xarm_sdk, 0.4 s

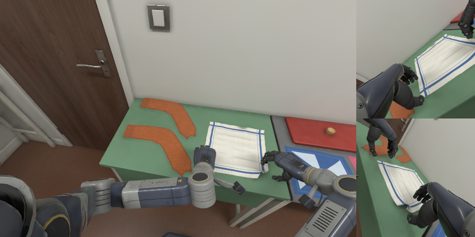R 446 -281 852, 20 16 -97, 76 60 26, 45, tips 15 17 124, 21 77 125, 4 77 125, -13 77 122, -28 79 109. L 428 -42 853, 27 -2 -96, -96 5 -27, 46, tips 15 -16 124, 21 -77 126, 4 -77 126, -12 -77 121, -28 -79 109. Base. Camera 110 14 1455, 65 13 -74, 19 -98 0
right.set_servo_cartesian([445.7, -281.4, 852.0, 165.1, 0.1, 128.1])
right.set_gripper_position(401)
right.move_thumb(15.2, 16.6, 124.2)
right.move_index(20.9, 76.9, 125.4)
right.move_middle(3.9, 76.8, 125.2)
right.move_ring(-12.6, 76.9, 121.6)
right.move_little(-28.0, 78.8, 109.4)
left.set_servo_cartesian([428.3, -41.6, 853.1, -164.1, -0.1, -93.0])
left.set_gripper_position(405)
left.move_thumb(15.1, -16.4, 124.3)
left.move_index(21.1, -77.3, 125.7)
left.move_middle(3.9, -77.0, 125.7)
left.move_ring(-12.3, -77.2, 121.4)
left.move_little(-27.6, -78.9, 109.3)
base.move(0.0, 0.0, 0.0)

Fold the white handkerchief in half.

right.set_servo_cartesian([443.7, -283.2, 861.3, 165.1, 0.0, 128.1])
right.move_thumb(15.2, 16.3, 124.2)
right.move_index(20.9, 76.7, 124.9)
right.move_middle(4.0, 76.9, 125.1)
right.move_ring(-12.6, 77.0, 121.6)
right.move_little(-27.9, 78.9, 109.3)
left.set_servo_cartesian([426.7, -41.4, 862.2, -164.1, -0.1, -93.0])
left.set_gripper_position(404)
left.move_thumb(15.0, -16.8, 124.5)
left.move_index(21.2, -77.3, 125.7)
left.move_middle(3.9, -77.0, 125.6)
left.move_ring(-12.2, -77.4, 121.3)
left.move_little(-27.6, -79.0, 109.2)
base.move(-0.2, -0.2, 0.0)
